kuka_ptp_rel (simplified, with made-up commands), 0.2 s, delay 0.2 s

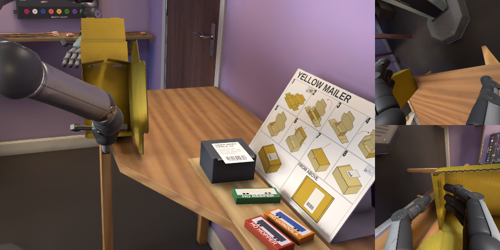R joints 91 71 -124 120 -18 22 53, 427 -138 847, 7 82 -56, 6 56 83, 26, tips 0 -23 145, 23 21 146, 0 21 146, -23 21 147. L joints 107 66 -107 118 -72 35 26, 397 224 938, -26 -46 -85, 43 73 -53, 126, tips 0 95 132, 23 -93 134, 0 -93 134, -23 -93 134. Torso joints 673. Base. Camera 258 -1339 1386, 31 87 -38, 95 -32 5

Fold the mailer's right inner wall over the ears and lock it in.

R: PTP_REL {A1 -0.12, A2 -0.05, A3 0.03, A4 -0.01, A5 0.27, A6 0.10, A7 0.02}
R: GRIP(26.3)
L: GRIP(125.5)
